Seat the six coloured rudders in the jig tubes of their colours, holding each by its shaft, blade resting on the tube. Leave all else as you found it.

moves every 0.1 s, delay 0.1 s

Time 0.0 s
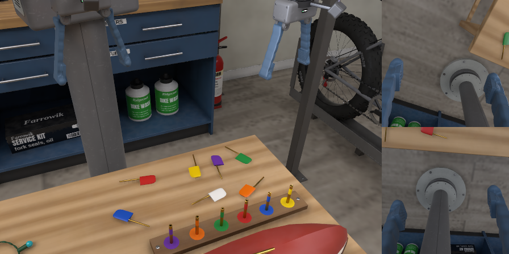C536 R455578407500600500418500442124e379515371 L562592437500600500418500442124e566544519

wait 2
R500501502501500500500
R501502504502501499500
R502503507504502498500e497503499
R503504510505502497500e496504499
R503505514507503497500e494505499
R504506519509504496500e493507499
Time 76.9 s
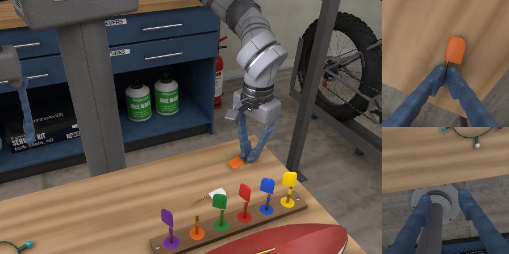C536 R423595372501600500407501463040e340522378 L538633405501600499434501575001e543575489

L468502526502469502500
L468502521501465501500
L468502517501462501500
L468502513501460501500
L469502508501459501500
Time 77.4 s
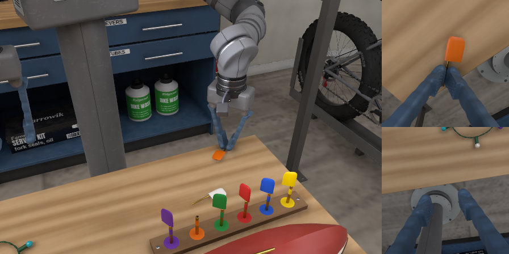C536 R423595372500600500407500463040e340522378 L526633415501600500408501540000e547575496

L469502504501458501500
L471502501500461501500
L476502498500467501500
L483499498501477502511e496500492
L491495498502487502500
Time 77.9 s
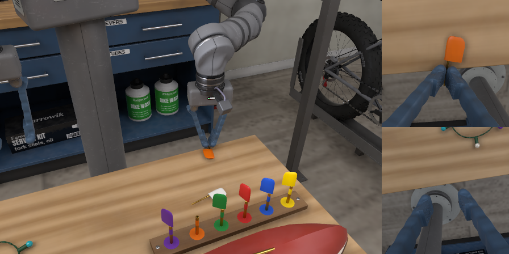C536 R423595372500600500407500463040e340522378 L515633417501600500401501489001e547573494

L496491500508495503500
L499489502518498505500
L500489504527500508500
L500491505533500509500
L500493505535500510500
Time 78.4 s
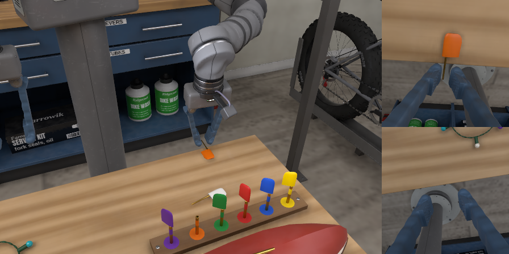C536 R423595372500600500407500463040e340522378 L512631418495598517404500473013e545568485

L500496505534500510500
L500498503531500509500
L500500502523500507500
L500501501515500504500
hold
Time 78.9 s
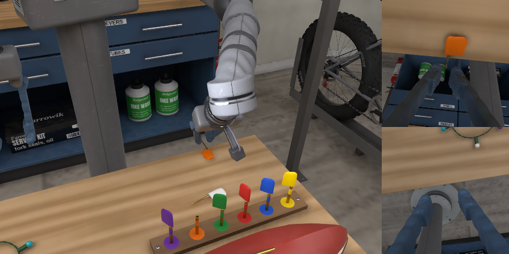C536 R423595372500600500407500463040e340522378 L512630420483579559404499473013e529558462

hold
hold
hold
L500505500500498500500
L500509500500495500500
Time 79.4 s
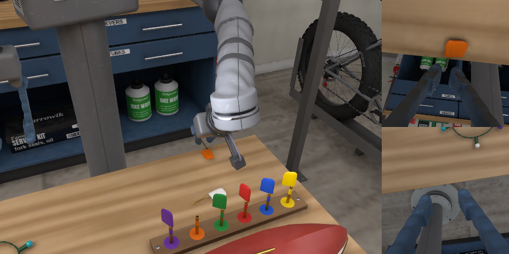C536 R423595372500600500407500463040e340522378 L512630420482575564404500473013e524557458

L500511500
L500509499
hold
hold
L500501500
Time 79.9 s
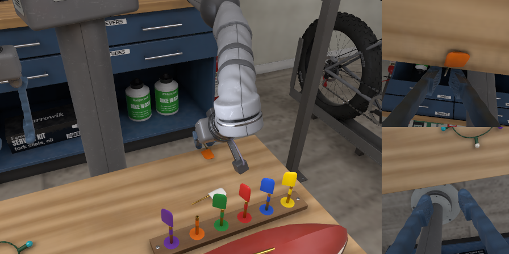C536 R423595372500600500407500463040e340522378 L512633420479575563405500469013e523560458

L499501500500500500487
hold
L500500500
hold
hold
hold
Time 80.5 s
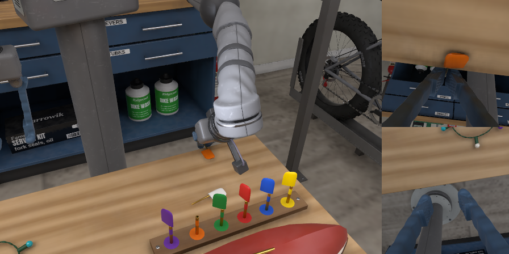C536 R423595372500600500407500463040e340522378 L512633420479575563405500469002e522560458

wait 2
L500496499
L501492497
L503487489497500499500
L505483478493500497500
L503482466483499493500e515490506
L501482457473499490500
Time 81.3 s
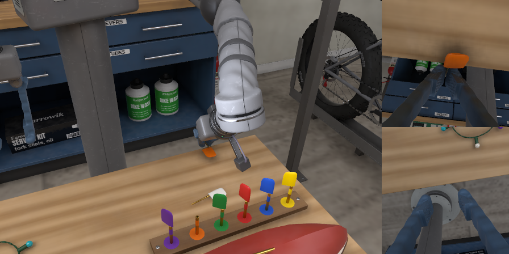C536 R423595372500600500407500463040e340522378 L513630417480577561405500469002e522557457

L498482450466499488500
L497482445464499488500
L494482442465498488500
L493483440465498488500
L492483440466499488500
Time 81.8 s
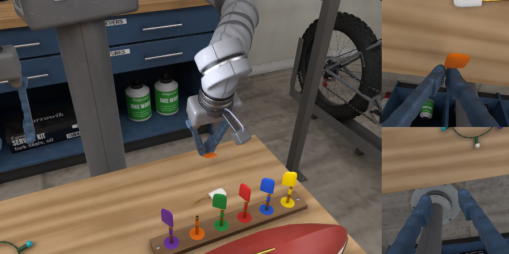C536 R423595372501600500407500463040e340522378 L512623397493597524405501467002e532555463

L491485439466499488500
L491486439466499488500
L492487440465499488500
L492489441464499487500
L493491443464499487500
